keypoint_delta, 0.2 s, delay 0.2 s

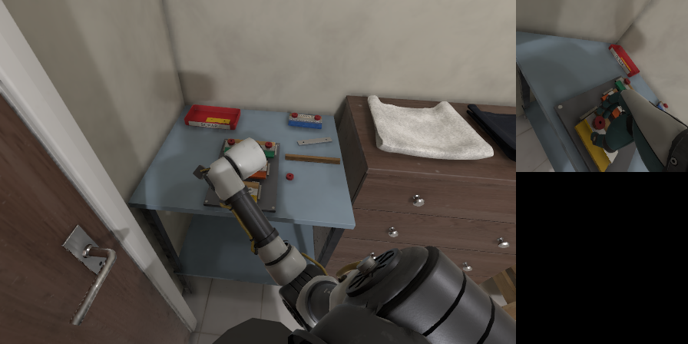R -68 555 486, 1 100 0, -35 0 94, 35, tips 15 21 124, 24 72 125, 6 71 126, -10 40 64, -21 39 57. Base. Head -39 44. Camera 611, 1 71 70, 100 -2 0

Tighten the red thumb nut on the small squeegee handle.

R501500500534499527462499470t500499500i500500500m500500500r500500502l500500502 B500500500 E501500
